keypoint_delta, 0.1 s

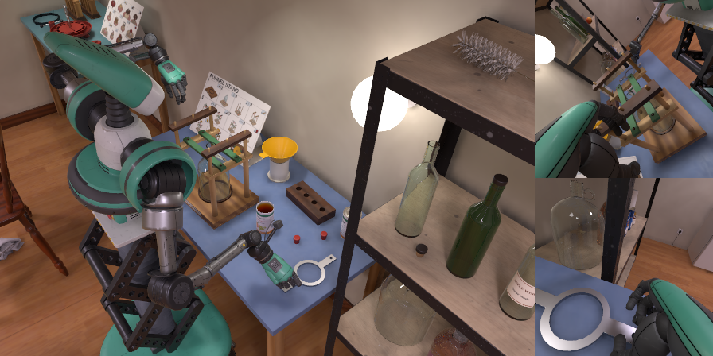R 93 1289 951, 35 90 24, 61 -3 -80, 23, tips 16 21 106, 17 73 107, 6 43 74, -10 40 66, -21 39 60. L -346 935 1530, 10 99 4, -68 4 73, 45, tips 15 -17 124, 24 -77 125, 7 -77 125, -10 -40 66, -21 -40 59. Base. Camera 2045, 0 66 75, 100 -1 0

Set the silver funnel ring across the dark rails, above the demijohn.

R500501501498501504503500497t500500500i500500500m500500500r500500501l500500500 L500500500502500497496500504t500500500r500500500l500500500
